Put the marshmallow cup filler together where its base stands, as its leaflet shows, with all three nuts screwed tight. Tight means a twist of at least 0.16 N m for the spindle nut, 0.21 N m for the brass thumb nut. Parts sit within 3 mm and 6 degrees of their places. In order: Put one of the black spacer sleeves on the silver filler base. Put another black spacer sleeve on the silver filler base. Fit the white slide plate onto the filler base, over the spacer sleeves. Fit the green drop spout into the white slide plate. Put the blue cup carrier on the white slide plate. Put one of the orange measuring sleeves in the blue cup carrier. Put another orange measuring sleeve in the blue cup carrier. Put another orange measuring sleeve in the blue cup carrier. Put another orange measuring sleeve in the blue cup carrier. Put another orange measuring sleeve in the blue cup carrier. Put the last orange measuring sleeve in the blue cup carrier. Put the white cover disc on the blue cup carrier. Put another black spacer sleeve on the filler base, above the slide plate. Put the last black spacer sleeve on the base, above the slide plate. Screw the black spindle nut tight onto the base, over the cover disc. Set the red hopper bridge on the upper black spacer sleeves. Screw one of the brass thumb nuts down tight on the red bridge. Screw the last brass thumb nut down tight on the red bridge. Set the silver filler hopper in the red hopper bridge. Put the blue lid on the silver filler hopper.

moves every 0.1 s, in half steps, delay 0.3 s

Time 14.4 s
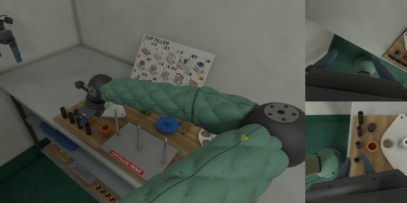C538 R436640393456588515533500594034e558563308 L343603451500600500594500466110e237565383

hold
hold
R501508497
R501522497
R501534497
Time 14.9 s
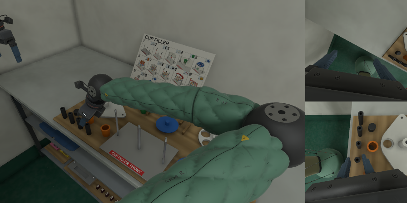C538 R436640393456588516533500594034e558563308 L343603451500600500594500466110e237565383

R501536497
R499528498e497518514
R499516498e496512512
R501506497e498506507
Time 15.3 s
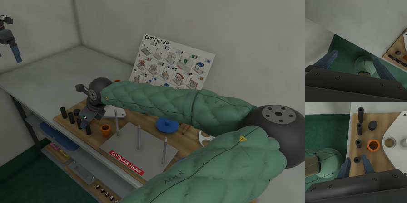C538 R436644393456589515533500594034e558565309 L343603451500600500594500466110e237565383

hold
hold
R501496497501500502480
R501498497
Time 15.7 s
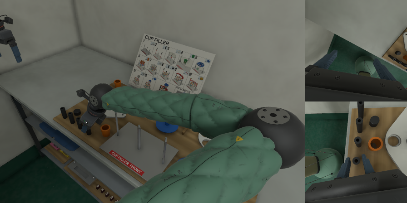C538 R436649393456588515533500594034e558567310 L343603451500600500594500466110e237565383

hold
hold
hold
hold
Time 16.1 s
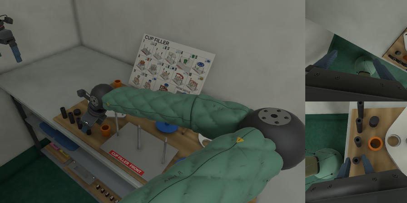C538 R436649393455588516533500594028e558567310 L343603451500600500594500466110e237565383

R499496498500500500495
hold
R501498497
hold
hold
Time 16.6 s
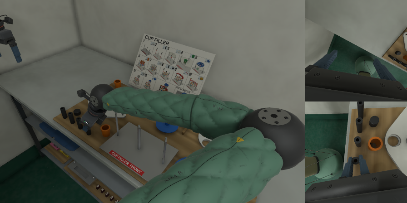C538 R436649393455588516533500594018e558567310 L343603451500600500594500466110e237565383

R501486497
R501472497
R503452497
R509434496e500478489
R526418494e507474474
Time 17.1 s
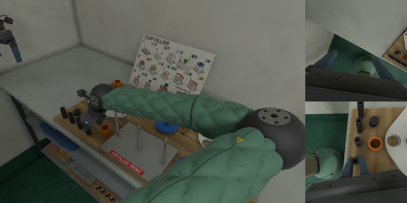C538 R436648393455588516533500594018e558567310 L343603451500600500594500466110e237565383

R544408491e515476457
R560408489500500500500
R571410489
R578416491
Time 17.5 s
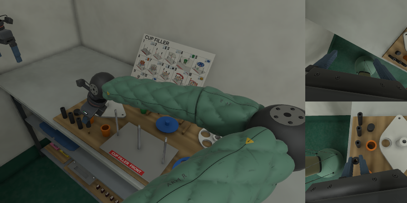C538 R439635392456588516533500594018e559561305 L343603451500600500594500466110e237565383

R580422490e518494443
R573442488
R563462490
R543486494
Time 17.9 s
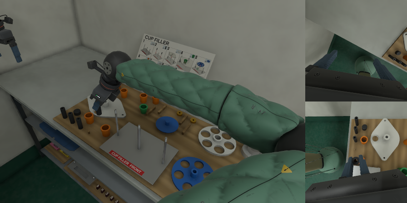C538 R454616390455588516534500594018e565559290 L343603451500600500594500466110e237565383

R522504496
R509506496
hold
hold
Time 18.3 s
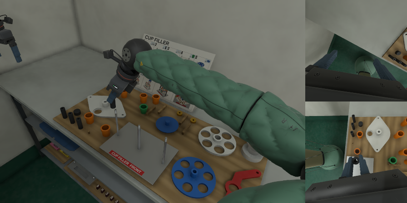C538 R467608389455588516533500594018e568559280 L343603451500600500594500466110e237565383

hold
hold
hold
hold
hold
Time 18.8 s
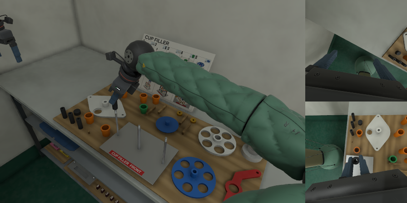C538 R468609389456588516533500594018e569560279 L343603451500600500594500466110e237565383

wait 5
R501502497
R501506497
R501508497
R501508497
R500514496
R500524496
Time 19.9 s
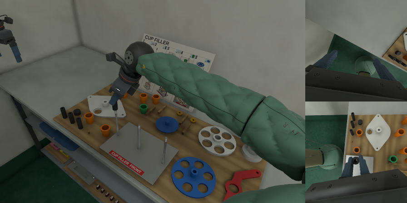C538 R468610389456588516533500594018e569560279 L343603451500600500594500466110e237565383

R501542497e499512513
R501560497
R501568497
R501572497
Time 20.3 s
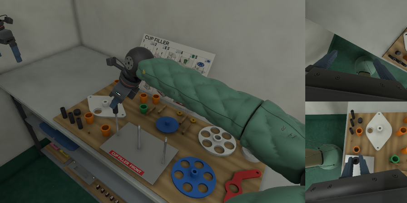C538 R468615388456588516533500594018e569562279 L343603451500600500594500466110e237565383

R501572497e500526517
R499568498502502499500
R499564498
R501560497
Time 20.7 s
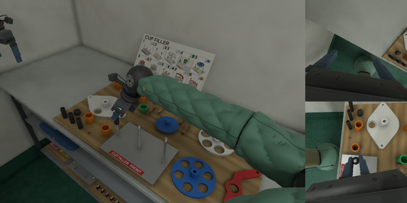C538 R468630388455588515533500594018e570567280 L343603451500600500594500466110e237565383

R501542497
R500524496
R499506498
R499500498
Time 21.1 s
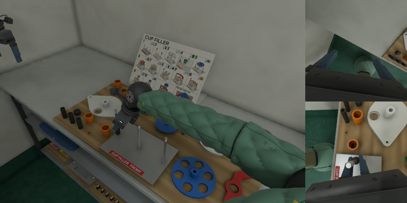C538 R468643389456588517534499594018e570572282 L343603451500600500594500466110e237565383

hold
hold
R501498497500500500511
hold
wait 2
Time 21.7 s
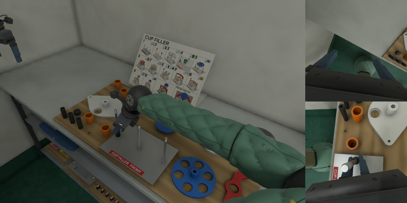C538 R468646389456588517534499594018e570573283 L343603451500600500594500466110e237565383

R503490497
R509480494e498492501
R514468492
R516456491
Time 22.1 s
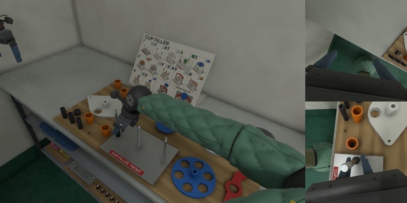C538 R468646388456588517534499594029e570573283 L343603451500600500594500466110e237565383

R499454496
R471456509
R438458522e475470566
R412462533e461466593
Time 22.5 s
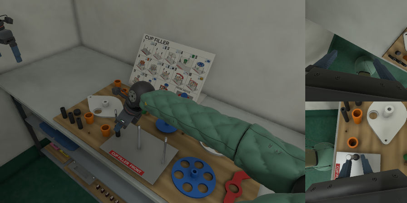C538 R471640387456588517534499594029e571571279 L343603451500600500594500466110e237565383

R397468539498500501503e452468607
R393474538e445470610
R391480539500500500504e440472610
R388488538e434478610
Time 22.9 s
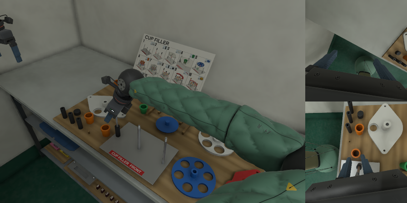C538 R459632392456588516534499594029e566565290 L343603451500600500594500466110e237565383

R394502536e434488604
R404514534e434498595
R419526528e444508580
R442538521e456516563
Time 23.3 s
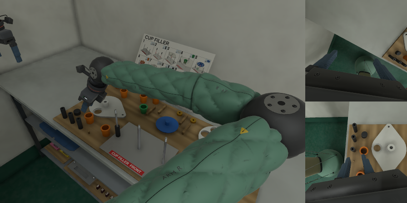C538 R434628401456589515534500594033e554557313 L343603451500600500594500466110e237565383

R462542513
R484534504
R496524500
hold
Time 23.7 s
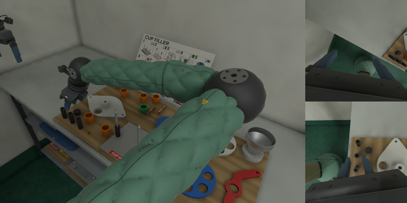C538 R416634408456589515534501594033e542557329 L343604451500600500594500466110e237565384

hold
hold
hold
hold
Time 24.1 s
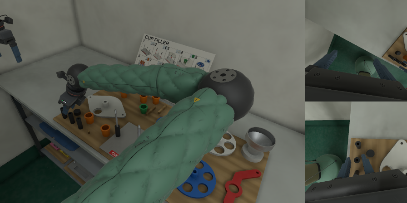C538 R414640409456589515534500594033e540559332 L343603451500600500594500466110e237565383

R503498497
hold
hold
hold
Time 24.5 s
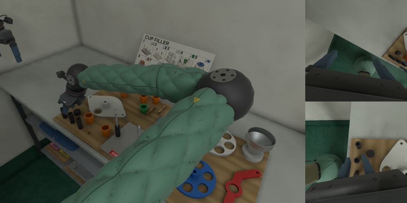C538 R414640409456589516534500594033e540559332 L343603451500600500594500466110e237565383

R501508497
R500520496
R500532496503500501500
R501536497
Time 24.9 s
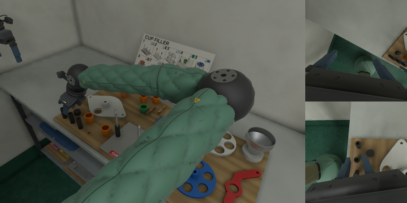C538 R414640409456588516534500594033e540559332 L343603451500600500594500466110e237565383

R503530497e493520514
R501514497
R501504497
hold
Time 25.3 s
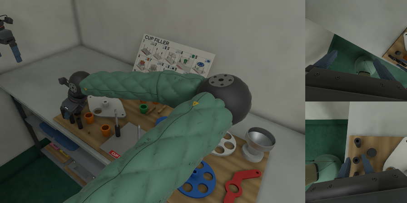C538 R414648409456588516534500594033e540563333 L343603451500600500594500466110e237565383

R501498497500500500481
hold
hold
hold
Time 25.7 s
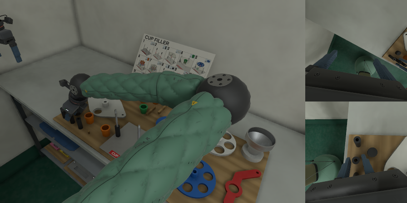C538 R414649409456588516534500594033e540563334 L343603451500600500594500466110e237565383

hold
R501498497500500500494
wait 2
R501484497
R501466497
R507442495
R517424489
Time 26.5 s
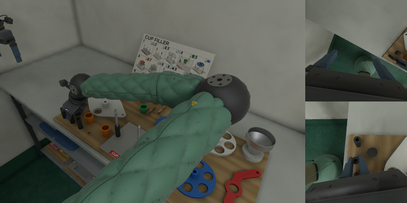C538 R414649409456588516534500594018e540563334 L343603451500600500594500466110e237565383

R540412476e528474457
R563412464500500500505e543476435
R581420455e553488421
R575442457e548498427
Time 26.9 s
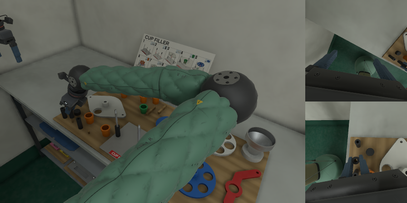C538 R416638408456588516534500594019e542559330 L343603451500600500594500466110e237565383

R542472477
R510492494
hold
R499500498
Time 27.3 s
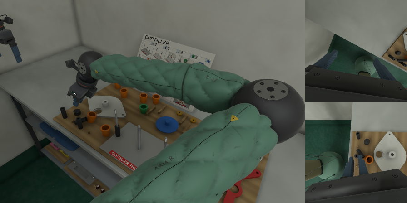C538 R431622400456588517534499594014e553554312 L343603450500600500594500466110e237565383

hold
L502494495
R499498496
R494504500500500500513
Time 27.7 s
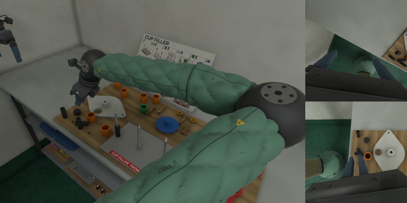C538 R432621399456588516534500594014e554554311 L343604451500600500594500466110e237565383

R486522501
R477544503500500500519
R475562501
R477568503e483526539
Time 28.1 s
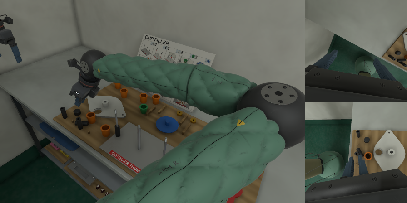C538 R432622399456588516534500594015e553554312 L343603451500600500594500466110e237565383

R483556500
R491536499
R497516497
R499506496
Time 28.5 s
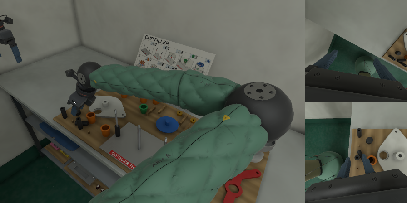C538 R426635400456588516534500594034e550558319 L343604451500600500594500466110e237565383

hold
hold
R502498499
R502508499
